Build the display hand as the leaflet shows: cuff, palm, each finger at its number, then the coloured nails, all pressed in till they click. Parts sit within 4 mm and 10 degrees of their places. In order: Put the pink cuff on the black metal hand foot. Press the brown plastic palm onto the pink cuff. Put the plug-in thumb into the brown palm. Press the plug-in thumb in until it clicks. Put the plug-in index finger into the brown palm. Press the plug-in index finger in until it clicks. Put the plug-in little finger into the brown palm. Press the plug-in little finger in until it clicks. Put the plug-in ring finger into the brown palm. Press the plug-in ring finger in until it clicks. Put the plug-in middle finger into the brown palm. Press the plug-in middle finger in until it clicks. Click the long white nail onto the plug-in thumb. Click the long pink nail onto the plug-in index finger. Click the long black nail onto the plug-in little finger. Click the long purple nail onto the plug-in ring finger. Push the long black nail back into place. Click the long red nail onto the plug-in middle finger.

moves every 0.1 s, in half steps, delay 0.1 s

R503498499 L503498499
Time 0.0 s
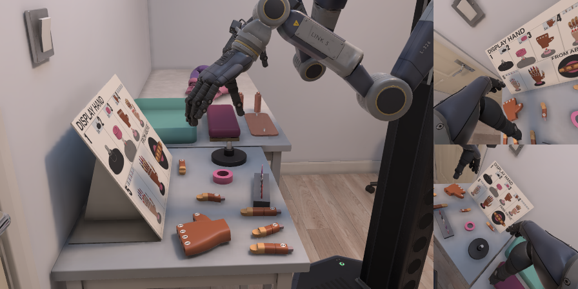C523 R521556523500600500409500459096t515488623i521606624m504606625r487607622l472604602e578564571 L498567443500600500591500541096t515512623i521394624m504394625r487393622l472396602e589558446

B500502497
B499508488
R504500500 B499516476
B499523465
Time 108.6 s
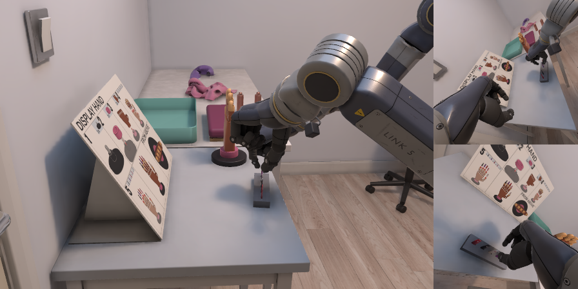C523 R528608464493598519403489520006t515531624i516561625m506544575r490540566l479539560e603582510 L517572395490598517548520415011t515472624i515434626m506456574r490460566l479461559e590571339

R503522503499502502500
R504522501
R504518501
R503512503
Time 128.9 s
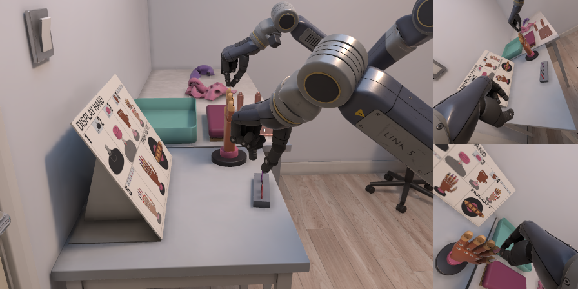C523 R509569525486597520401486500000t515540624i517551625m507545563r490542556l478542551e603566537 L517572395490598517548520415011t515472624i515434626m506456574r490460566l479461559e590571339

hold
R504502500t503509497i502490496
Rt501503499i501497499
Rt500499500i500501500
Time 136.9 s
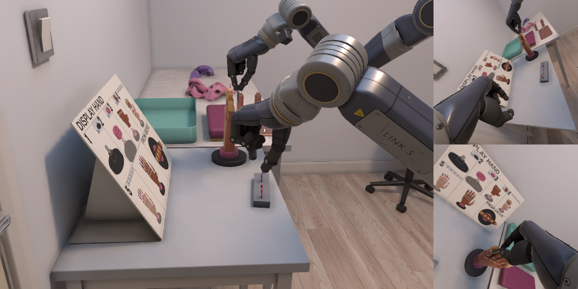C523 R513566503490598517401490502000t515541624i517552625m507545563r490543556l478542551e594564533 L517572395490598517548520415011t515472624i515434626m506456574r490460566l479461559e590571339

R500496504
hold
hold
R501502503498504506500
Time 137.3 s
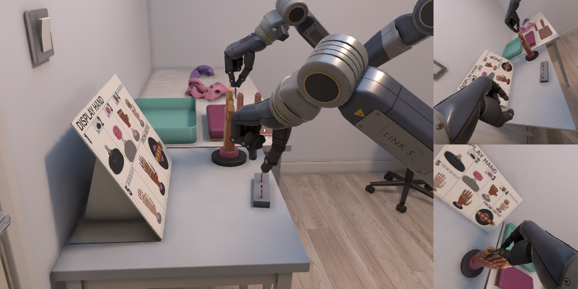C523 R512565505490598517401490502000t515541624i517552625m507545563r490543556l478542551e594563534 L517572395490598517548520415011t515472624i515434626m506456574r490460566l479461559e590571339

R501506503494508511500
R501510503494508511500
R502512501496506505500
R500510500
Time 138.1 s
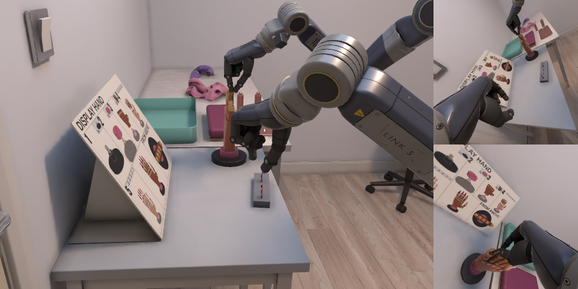C523 R511569505484598514402483508000t515541624i517552625m507545563r490543556l478542551e598568532 L517572395490598517548520415011t515472624i515434626m506456574r490460566l479461559e590571339

R502506501
R504506501
R504504501
hold
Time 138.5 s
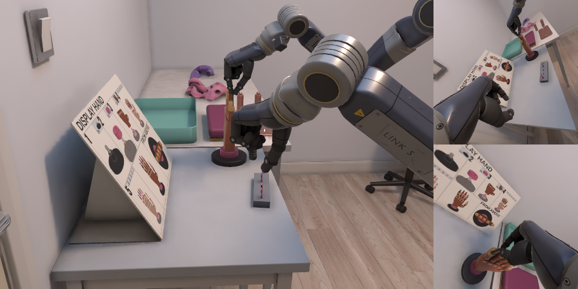C523 R511570505484598514402483508000t515541624i517552625m507545563r490543556l478542551e599569531 L517572395490598517548520415011t515472624i515434626m506456574r490460566l479461559e590571339

Rt503510497i502489496
hold
hold
hold
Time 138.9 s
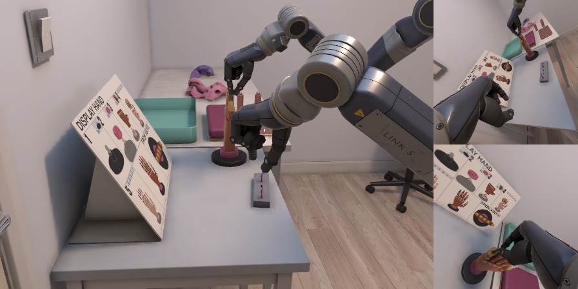C523 R511570505484598514402483508000t515541624i517552626m507545563r490543556l478542551e599569531 L517572395490598517548520415011t515472624i515434626m506456574r490460566l479461559e590571339

R504502501500502500500
R504504501500504500500t503512496i502487495
R503506499
R503508499500502500500
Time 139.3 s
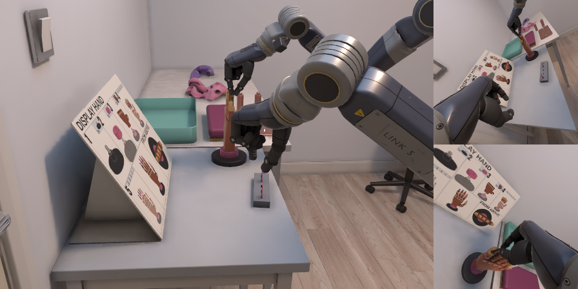C523 R511571505484598514402483510000t515541624i517552626m507545563r490543556l478542551e599569531 L517572395490598517548520415011t515472624i515434626m506456574r490460566l479461559e590571339

R503510499
R503512499
R502512501
R504512501
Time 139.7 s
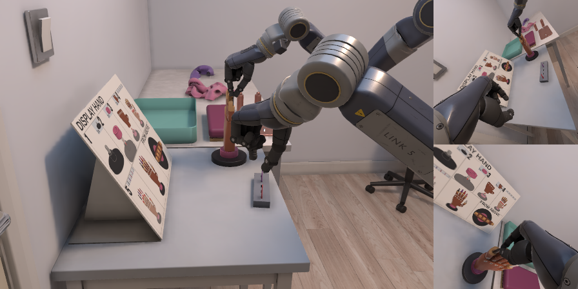C523 R511572505484598514402482510000t515541624i517552626m507545563r490543556l478542551e599570531 L517572395490598517548520415011t515472624i515434626m506456574r490460566l479461559e590571339

R504514501
hold
R502506501
hold
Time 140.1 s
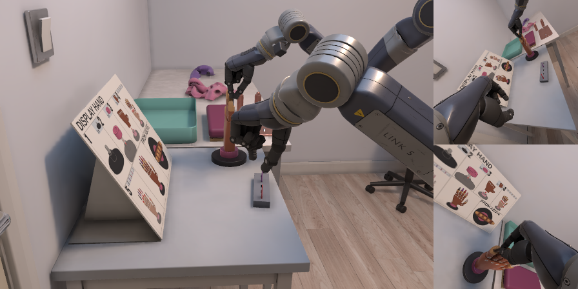C523 R511573505484598514402483510000t515541624i517552626m507545563r490543556l478542551e600571530 L517572395490598517548520415011t515472624i515434626m506456574r490460566l479461559e590571339

hold
R502504501
R502500501
R502498501
R502498501
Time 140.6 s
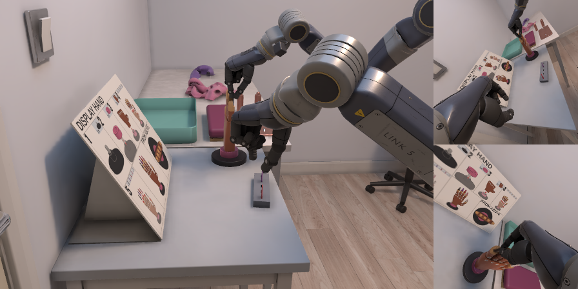C523 R511573505485598514402483510000t515541624i517552626m507545563r490543556l478542551e600570530 L517572395490598517548520415011t515472624i515434626m506456574r490460566l479461559e590571339

hold
hold
R502500501
R502502501
R502504501
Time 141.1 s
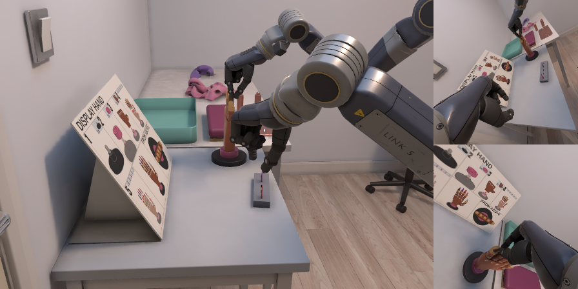C523 R511573505485598514402483510000t516541624i517552626m507545563r490543556l478542551e600570530 L517572395490598517548520415011t515472624i515434626m506456574r490460566l479461559e590571339

R502506501
R502508501
R502510501
hold
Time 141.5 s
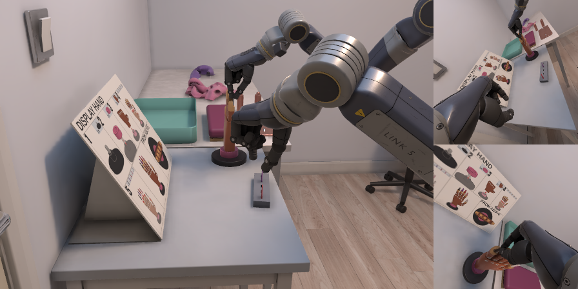C523 R511573505484598514402483510000t515541624i517552626m507545563r490543556l478542551e600571530 L517572395490598517548520415011t515472624i515434626m506456574r490460566l479461559e590571339

R502510501
R502508501
R502506501
R502500501
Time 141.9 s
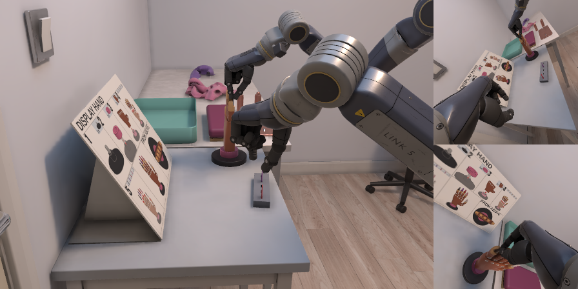C523 R511573505484598514402482510000t515541624i517552626m507545563r490543556l478542551e600571530 L517572395490598517548520415011t515472624i515434626m506456574r490460566l479461559e590571339

R502498501
R502498501
hold
hold
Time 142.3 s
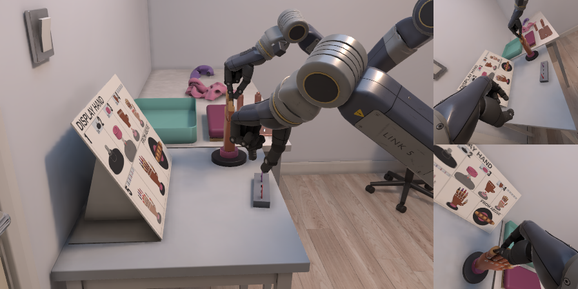C523 R511573505485598514402483510000t516541624i517552626m507545563r490543556l478542551e600570530 L517572395490598517548520415011t515472624i515434626m506456574r490460566l479461559e590571339

Rt501506498i501493498
Rt500501500i500501500
Rt500498500i500501500
Rt500497500i500503500
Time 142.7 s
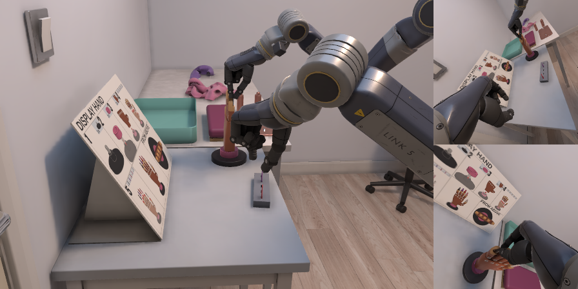C523 R511573505485598514402483510000t515540625i517552626m507545563r490543556l478542551e600570530 L517572395490598517548520415011t515472624i515434626m506456574r490460566l479461559e590571339

Rt500497500i499505500
Rt500493500i498512500m500499503r500499502l500499501
Rt500492499i498514498m500499507r501496503l501498505
Rt500495500i499510499m500498507r500499505l500499503
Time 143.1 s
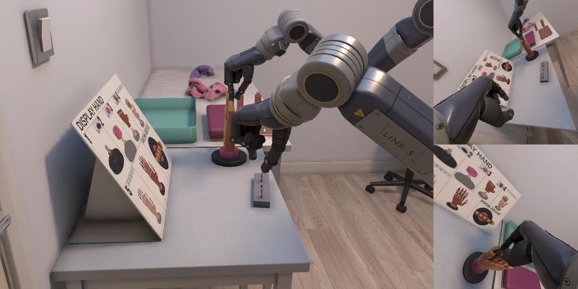C523 R511573505485598514402483510001t515534625i516557626m507544564r490542557l478542551e600570530 L517572395490598517548520415011t515472624i515434626m506456574r490460566l479461559e590571339

Rt500499500i500504500m500500506r500499503l501498505
Rm500500505r500501505l500500503
Ri500498500m500500502r500499505
Rm499500502r500499505l500500502
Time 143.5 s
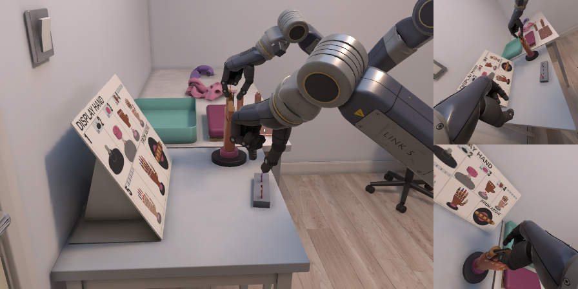C523 R511573505485598514402483510007t515531624i516563626m507543572r490541562l478540557e600570530 L517572395490598517548520415011t515472624i515434626m506456574r490460566l479461559e590571339

Rr500500502
Rr500500501
R504498501m500500501l501500501
R504496501
R502492501e495490507
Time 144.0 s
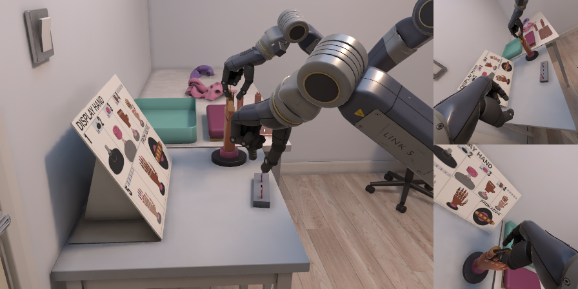C523 R511573505485598514402483510007t515531624i515563625m506543574r490540566l478540558e600570530 L517572395490598517548520415011t515472624i515434626m506456574r490460566l479461559e590571339

R503488499l500499501
R502484501
R502476501
R504474501
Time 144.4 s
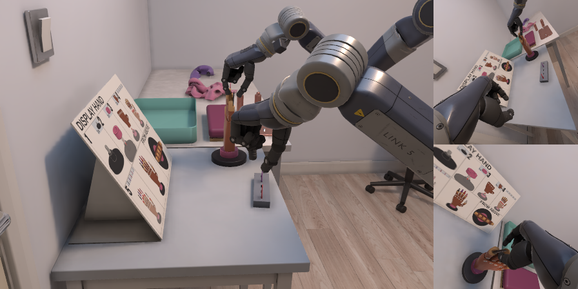C523 R511570505485598514402483510007t515531624i515563625m506543574r490540566l478539560e598568532 L517572395490598517548520415011t515472624i515434626m506456574r490460566l479461559e590571339

R503478499
R502486501
hold
hold
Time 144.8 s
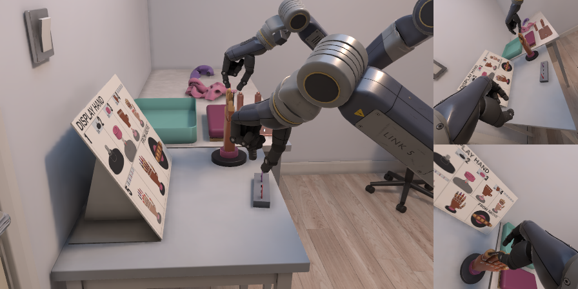C523 R511566505485598514402483510007t515531624i515563625m506543574r490540566l478539560e596566532 L517572395490598517548520415011t515472624i515434626m506456574r490460566l479461559e590571339

hold
R504500506494500498500
R505502510486498497500
R505506515482498497500
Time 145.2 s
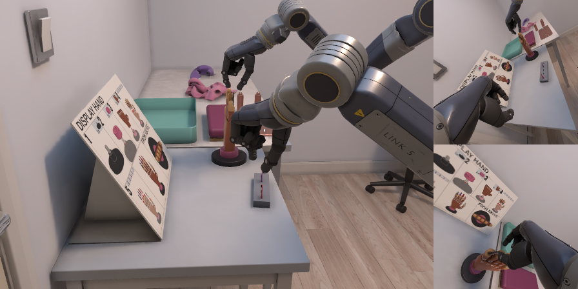C523 R511566506486599509402485510007t515531624i515563625m506543574r490540566l478539560e597567532 L517572395490598517548520415011t515472624i515434626m506456574r490460566l479461559e590571339

R505508515481498499500
R504512508487500500500
R502516501
R503514497
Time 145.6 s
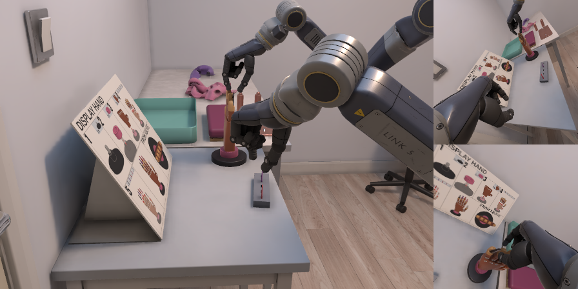C523 R511569507486599500402487511007t515531624i515563625m506543574r490540566l478539560e600569532 L517572395490598517548520415011t515472624i515434626m506456574r490460566l479461559e590571339

R503510497
hold
hold
hold
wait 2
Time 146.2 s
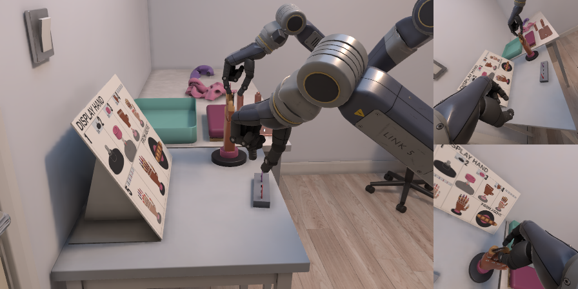C523 R512571507486599500402487511007t515531624i515563625m506543574r490540566l478539560e601570531 L517572395490598517548520415011t515472624i515434626m506456574r490460566l479461559e590571339

R501498503
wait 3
Rt500505500i500496500
hold
Rt500505500i500495500
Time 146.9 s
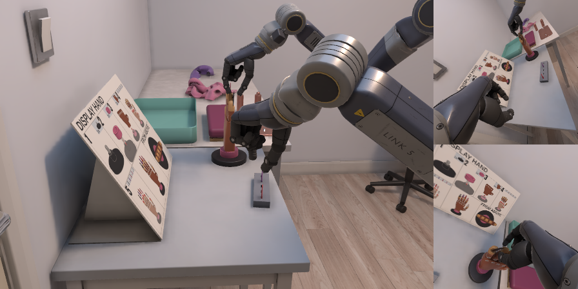C523 R511571507486599500402487511004t515533625i515561625m506543574r490540566l478539560e601570531 L517572395490598517548520415011t515472624i515434626m506456574r490460566l479461559e590571339

Rt500505500i501495500
Rt500505500i501495500
Rt500505500i501495500
Rt500505500i500495500
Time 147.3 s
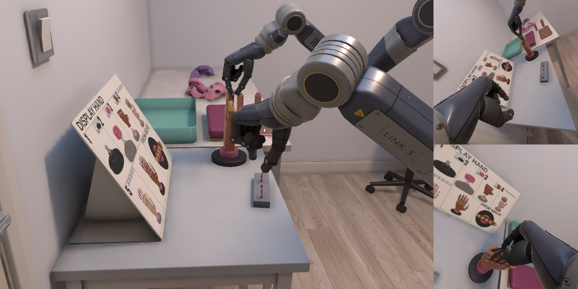C523 R511571507486599500402487511000t515539625i516555626m506543574r490540566l478539560e601570531 L517572395490598517548520415011t515472624i515434626m506456574r490460566l479461559e590571339

Rt500504499i500497499
Rt501508497i501493497m500500498r500500498l501501498
Rt501511495i502488494m500500497r500500497
Rt502513495i502492496m500500497l501501497
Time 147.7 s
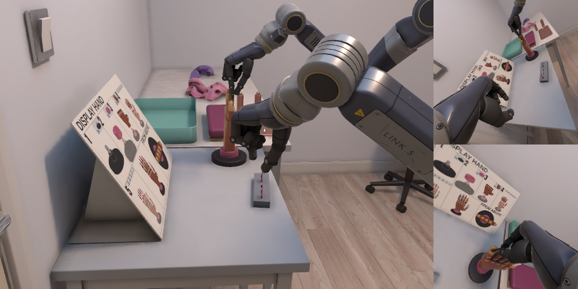C523 R511570507486599500402486511000t515540625i517552626m506543573r490540565l479539559e601570531 L517572395490598517548520415011t515472624i515434626m506456574r490460566l479461559e590571339

Rt502517496i502488496m500500497r500500497l501500497
Rt502515496m500500497r500500497
Ri502485495m500500497l500500498
Rm500500497r500500497l500500498
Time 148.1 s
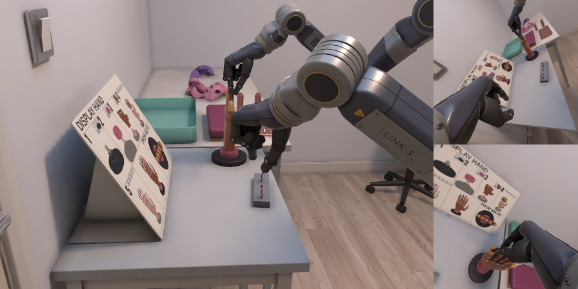C523 R511570507486599500402486511000t514543625i516553626m506543569r490540561l479540556e601570531 L517572395490598517548520415011t515472624i515434626m506456574r490460566l479461559e590571339

Rt503511497i502490497m500500497l500500498
Rt503509497i501495498m500500497r500501498l500501498
Rm500501498
Rt503511497i501494498m500501500r500502500
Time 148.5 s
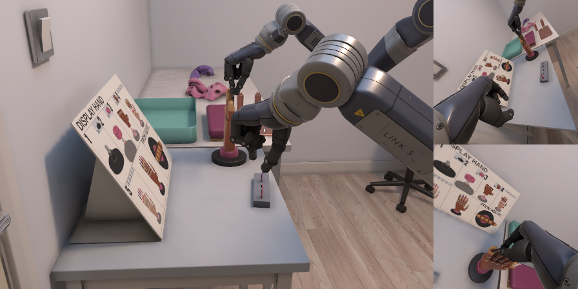C523 R511570507486599500402486511000t514541625i517552626m506543566r490540559l479540553e601570531 L517572395490598517548520415011t515472624i515434626m506456574r490460566l479461559e590571339

R503500499504498500500
R501500496510496497500t503512497r500501500
R499502491512496496500t503512496i501493498
R497502490514496497500m500500499
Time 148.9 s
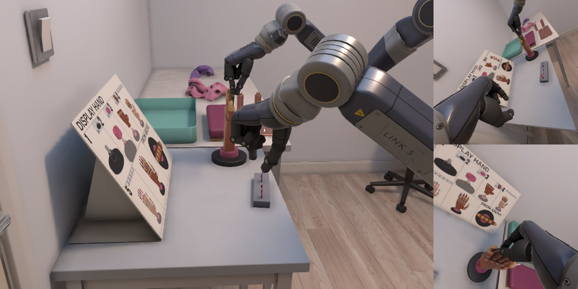C523 R511570507488599505401487509000t514541626i517552626m506544566r490542559l479541553e599569532 L517572395490598517548520415011t515472624i515434626m506456574r490460566l479461559e590571339

R499504491517496496500t503513496i500492497r499501499
R499504491517496496500t503513496i501489496m500500498r499501498l500501499
R500506494511498498500t504514496i502486495
R501508496505498498500t505515495i503485494l500501499
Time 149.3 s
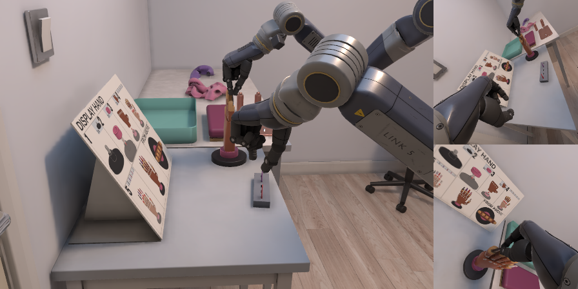C523 R511571505490598516401489505000t514543625i516553626m506544564r490543558l478541552e596566532 L517572395490598517548520415011t515472624i515434626m506456574r490460566l479461559e590571339

R503510499t505516494i503484494m500501499r500500499l500500499
R502514501t505517494i503483494
R502514501500500500500e505502504
R501516498t505516494r500501499
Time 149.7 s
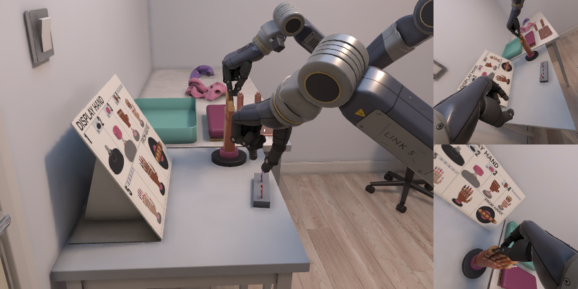C523 R511571505490598517401490504000t514544625i519553626m506545563r490543556l478542551e596566532 L517572395490598517548520415011t515472624i515434626m506456574r490460566l479461559e590571339

R500516500i499483493
R502512501
Rt506517494
R504504501t502511496i495491496
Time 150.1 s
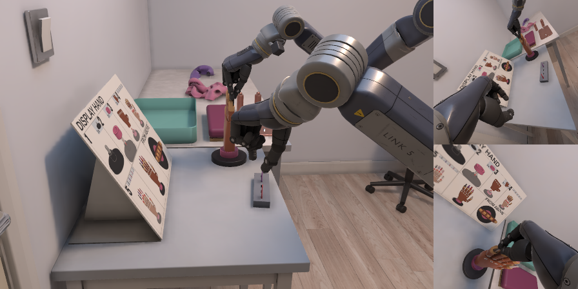C523 R510574505491598517401490504000t515551622i524544623m506545563r490543556l478542551e597567532 L517572395490598517548520415011t515472624i515434626m506456574r490460566l479461559e590571339

Rt501505499i494497499m500500499
R504496500t502506498i495495497
R502494501t505504499i498495498
R502492501t507507499i501493497
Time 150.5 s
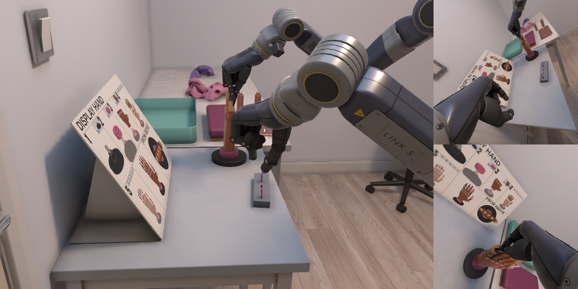C523 R511574505491598517401490504000t508550623i518546624m506546563r490543556l478542551e597567532 L517572395490598517548520415011t515472624i515434626m506456574r490460566l479461559e590571339

R504494501t508508498i501492497
R504496501t509510497i502490496m501499500
Rt508510497i501492496
Rt508510497i501491496
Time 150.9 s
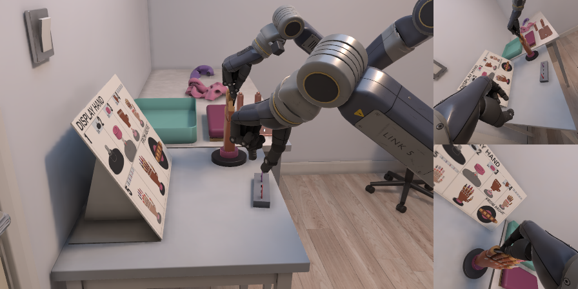C523 R511573505491598517401490504000t509550623i519545624m506547563r490543556l478542551e597567532 L517572395490598517548520415011t515472624i515434626m506456574r490460566l479461559e590571339

Rt507511496i500490495
Rt509513496i502489495
hold
hold
Rt508511497i501491496m500499499r500500499l500501499
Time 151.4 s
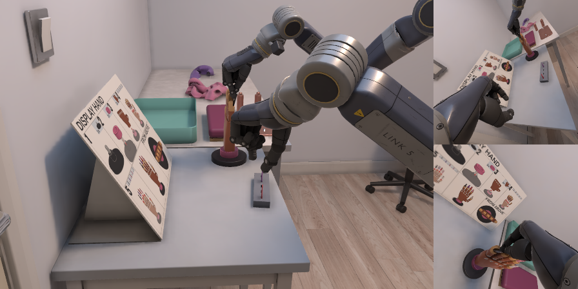C523 R511573505491598517401490504000t508549623i519544623m506547563r490543556l478542551e597567532 L517572395490598517548520415011t515472624i515434626m506456574r490460566l479461559e590571339

Rt506502500i500499500
Rm500498501r500499501l501500501
Ri502499500m500497503r500499503l501498503
Ri501499500m500500502r500499502l500500502
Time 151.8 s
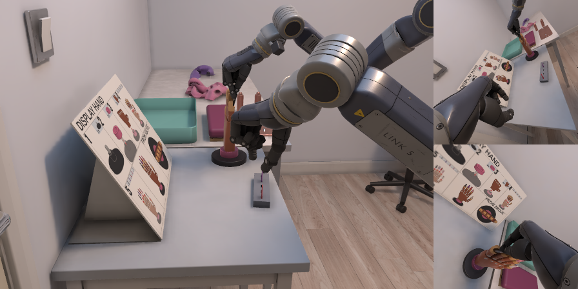C523 R511573505491598517401490504000t508549623i519545624m506546563r490542557l478542552e597567532 L517572395490598517548520415011t515472624i515434626m506456574r490460566l479461559e590571339

Rt506497501i500504501m500497504r500499502l500500503
Rt506488501i498512502m500498508r500497504l500499503
Rt505483501i497517502m500499506r500498507l501498506
Rm500500503r500500504l501498505
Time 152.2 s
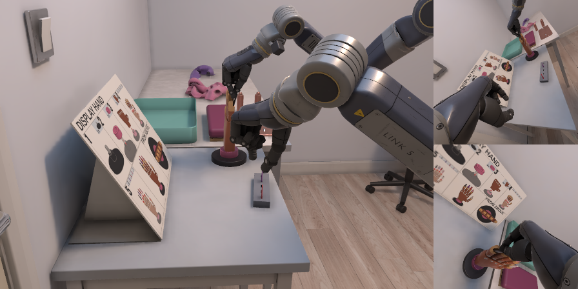C523 R511573505491598517401490504000t509547622i519547623m506544569r490540560l478541555e597567532 L517572395490598517548520415011t515472624i515434626m506456574r490460566l479461559e590571339

Rt506485503i497515503m500500505r500501503
Rt504490502m500500502r500500502
R504500500t504491502m500500502r500500502l500500501
Rt503491502i499500500m500500501
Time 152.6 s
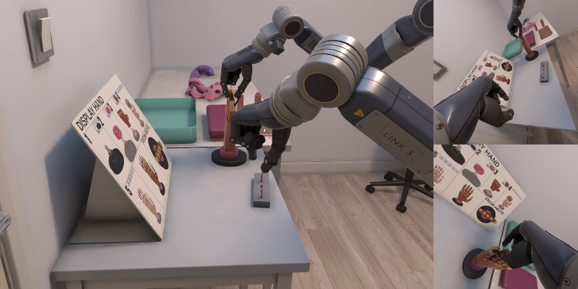C523 R510572505491598517401490504003t514535624i516562626m506544572r490540565l479539559e597567532 L517572395490598517548520415011t515472624i515434626m506456574r490460566l479461559e590571339

Rt503491501r500500501
hold
Rt502493501m500500501
R504500500
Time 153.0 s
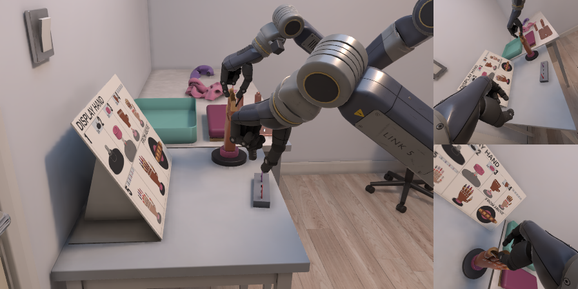C523 R510572505491598517401490504007t516531624i515562626m506544574r490540566l478539560e596566532 L517572395490598517548520415011t515472624i515434626m506456574r490460566l479461559e590571339

hold
R504498500
R504492500t500497501
R504484500t499503500
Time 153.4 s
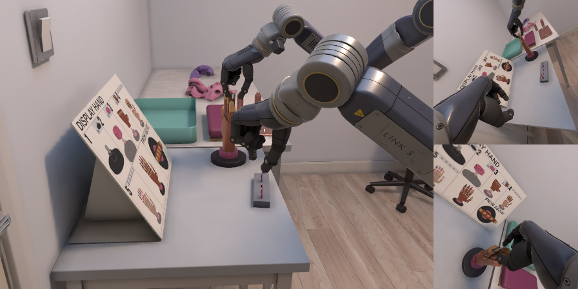C523 R511572505491598517401490504012t517526625i515562626m506544574r490540566l478539560e596566532 L517572395490598517548520415011t515472624i515434626m506456574r490460566l479461559e590571339

R512476496t498505500
R526474486t499504499
R542488469
R548514452
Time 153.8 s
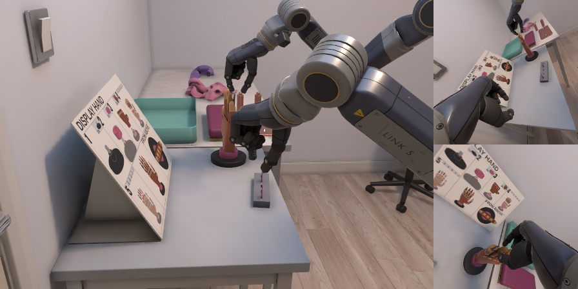C523 R516568501491598517401490504007t515531624i515562626m506544574r490540566l478539560e595566532 L517572395490598517548520415011t515472624i515434626m506456574r490460566l479461559e590571339

R544544440500502500500
R536564437500504500500e521536472
R530576437500506500500
R525580439500510500500
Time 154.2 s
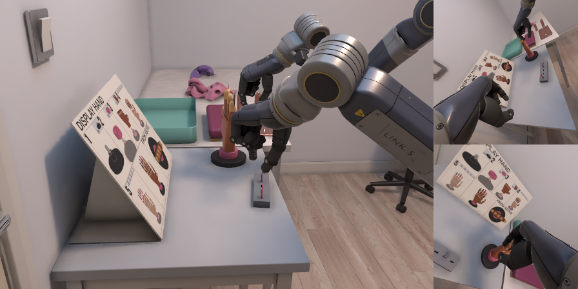C523 R524581488491598518401490507007t515531624i515562626m506544574r490540566l478539560e600574525 L517572395490598517548520415011t515472624i515434626m506456574r490460566l479461559e590571339

R522584440500512500500
R522584446500514500500
R520582452499514502500e525526467
R517572459499510502500e521518474
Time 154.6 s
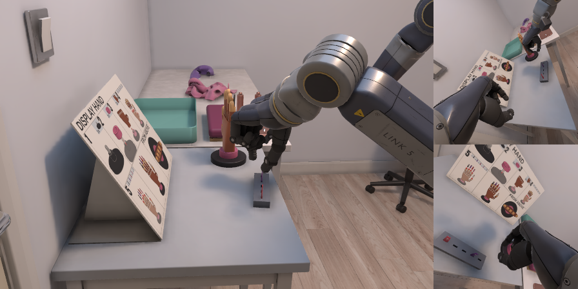C523 R528599475492598518402489517007t515531624i515562626m506544574r490540566l478539560e606582516 L517572395490598517548520415011t515472624i515434626m506456574r490460566l479461559e590571339

R512552473500506500500e515512482
R510530485e508508490
R506512496
hold
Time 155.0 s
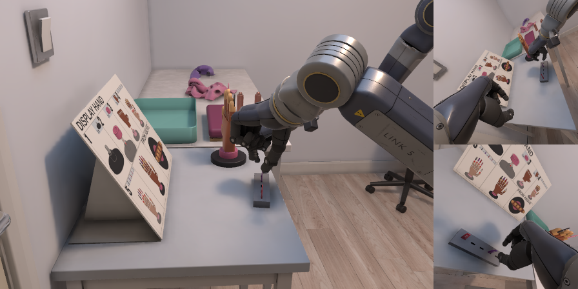C523 R530607471493598519403489520007t515531624i515562626m506544574r490540566l478539560e608584514 L517572395490598517549520415011t515472624i515434626m506456574r490460566l479461559e590571339

hold
R501508503499500502500
R501518503497500503500
R501522503
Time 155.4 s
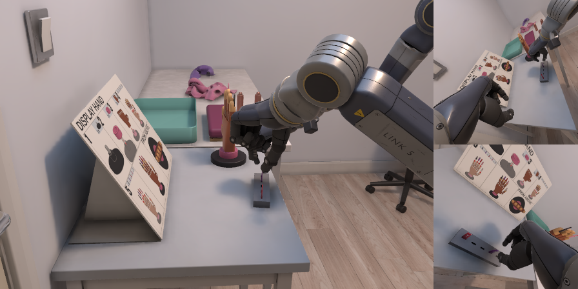C523 R529609471492598518403489520007t515531624i515562626m506544574r490540566l478539560e610584513 L517572395490598517548520415011t515472624i515434626m506456574r490460566l479461559e590571339

R502522501
R502518501
R502514501
R502506501
